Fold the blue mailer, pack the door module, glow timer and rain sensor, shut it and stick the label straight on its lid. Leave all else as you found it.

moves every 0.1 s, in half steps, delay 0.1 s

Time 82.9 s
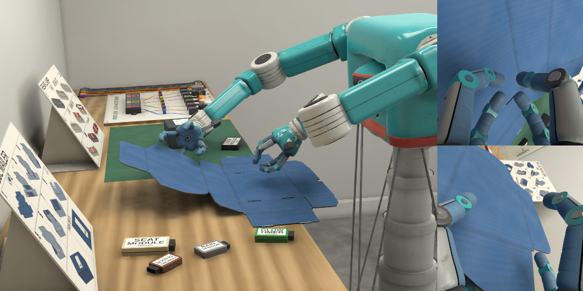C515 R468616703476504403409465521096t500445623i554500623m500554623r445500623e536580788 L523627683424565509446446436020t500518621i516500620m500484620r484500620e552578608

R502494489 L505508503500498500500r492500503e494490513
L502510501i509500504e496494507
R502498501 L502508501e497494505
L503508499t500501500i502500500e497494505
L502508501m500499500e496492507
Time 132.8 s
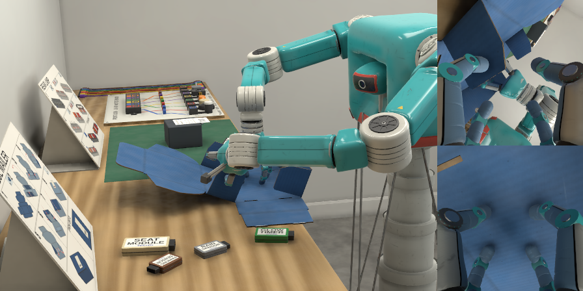C515 R517635687500600501550500413060t500463623i537500623m500537623r463500623e531571757 L503612644488536593403477496066t500539623i540500623m500460623r460500623e578585573

L486506457t500515500i514500500m500485500r485500500
Rm500499500 L479510459503500502500i512500500m500488500
L470514470506500506500
L462520484508500510500
L458522491509500511500
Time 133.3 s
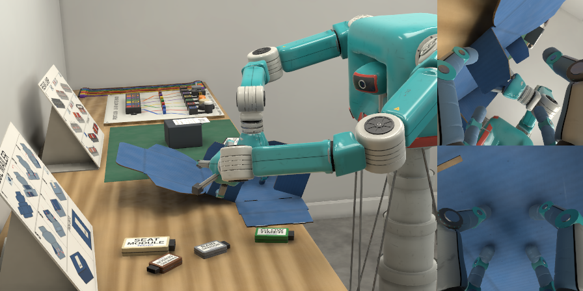C515 R517635687500600501550500413060t500463623i537500623m500537623r463500623e531571757 L497615634487533593404474495095t500554623i554500623m500446623r446500624e576586575

Ri499500500 L458524491511500509500
L463520494511498509500
L468520501510498507500
L478514512509496501500
L486508524508496498500
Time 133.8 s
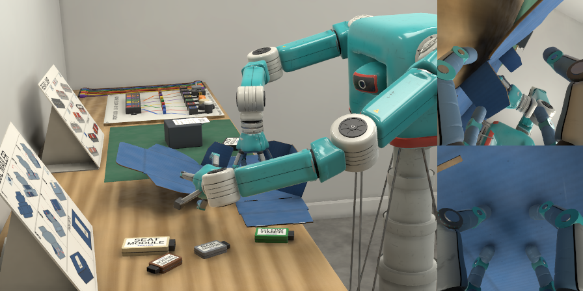C515 R517635687500600501550500413060t500463623i537500623m500537623r463500623e531571757 L487620633484522596406467492095t500555623i554500623m500446623r445500624e566589589

L491502539507498497500
L494498552506502499500
L503490553502502504500
L515484546501502510500
L525482534498502513500
